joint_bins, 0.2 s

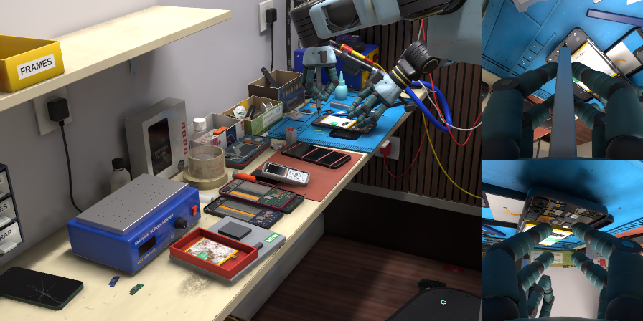R joints 18 44 -69 123 4 -49 -49, 378 -23 44, 54 47 -70, -66 75 0, 20, tips 19 -18 131, 19 18 131, -19 18 131, -19 -18 131. L joints 69 1 -83 58 -108 95 -67, 481 2 87, -15 13 -98, -55 -83 -3, 7, tips 19 13 131, 19 -10 131, -19 -4 129, -19 6 130. Torso joints 691. Base. Camera -528 1255 645, 66 -62 -42, -70 -71 -5

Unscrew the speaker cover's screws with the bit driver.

128 128 128 128 128 128 128 58 128 128 128 128 128 128 128 128 128 128 128 128 135 132 114 141 124 120 50 0 128 128 128 128 128 128 128 128 128 128 128 128 128 128 128 128
